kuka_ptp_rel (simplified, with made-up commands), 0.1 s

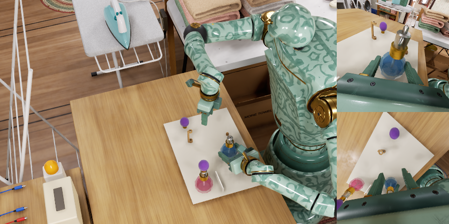R joints 109 10 -83 98 135 -123 -9, 471 8 153, 4 -3 -100, -65 -76 0, 49. L joints 26 59 -38 128 -95 39 -58, 416 104 37, 23 -90 -38, -97 -25 0, 65. Torso joints 197. Camera 847 1086 1479, -14 -65 -75, -96 28 -6

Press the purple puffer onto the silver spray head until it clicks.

R: PTP_REL {A1 -2.64, A2 2.30, A3 1.95, A4 3.40, A5 -3.80, A6 -2.78, A7 -6.80}
L: PTP_REL {A1 -0.02, A2 -0.01, A3 0.00, A4 -0.03, A5 0.03, A6 0.00, A7 -0.06}
L: GRIP(54.8)
